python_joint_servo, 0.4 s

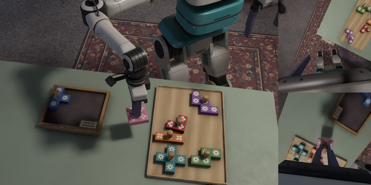R joints 59 87 -54 95 -91 95 -69, 381 -528 129, 0 1 -100, -97 23 0, 21. L joints 114 16 -83 103 116 -98 90, 345 14 282, 0 0 -100, 0 -100 0, 128. Torso joints 342. Base. Camera 1021 -834 1098, -57 28 -77, 44 90 0
right.servo_j([1.026, 1.522, -0.935, 1.665, -1.582, 1.665, -1.203])
right.gripper.move(0.021)
left.servo_j([1.985, 0.287, -1.443, 1.796, 2.018, -1.708, 1.567])
left.gripper.move(0.128)
torso.move(0.342)
base.move(0.000, 0.000, 0.000)

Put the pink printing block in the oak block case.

right.servo_j([0.961, 1.725, -0.982, 1.559, -1.484, 1.559, -1.364])
right.gripper.move(0.000)
